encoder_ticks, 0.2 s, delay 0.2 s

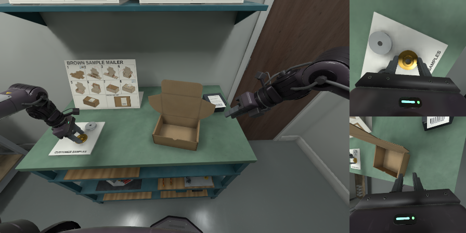R joints 110 64 -97 109 -65 19 -50, 517 -182 212, 25 46 -85, 28 -88 -40, 25. L joints 108 73 -127 70 -69 21 -157, 467 538 29, 7 -16 -98, -91 -41 0, 51. Torso joints 745. Base. Head 6 46. Camera 136 9 577, 69 7 -72, 10 -100 0
3294,2776,946,3292,1306,2264,1478,25,3279,2877,603,2848,1263,2285,262,51,745,0,0,2048,2112,2570

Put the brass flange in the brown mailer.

3294,2776,946,3292,1306,2264,1478,25,3279,2878,602,2847,1262,2286,259,11,745,0,0,2048,2112,2570
